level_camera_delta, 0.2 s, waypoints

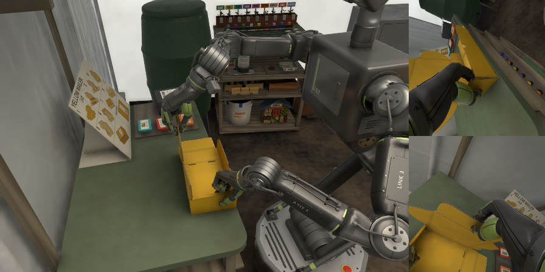R -93 480 690, -4 100 -1, -99 -4 -14, 0, tips 15 39 124, 25 51 126, 6 52 125, -11 43 56, -22 41 51. L 28 682 594, -48 86 -15, 19 -7 -98, 4, tips 15 -41 122, 24 -60 124, 6 -59 124, -10 -42 57, -22 -41 51. Base. Camera 1504, -2 59 81, 100 3 0

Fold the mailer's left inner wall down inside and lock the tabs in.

R500502500500500500500t503517493i496489496m500494497r500500500l501499501 L500502500500500500496t502482492i498509497m500509496r500499499l500499499 B500500500
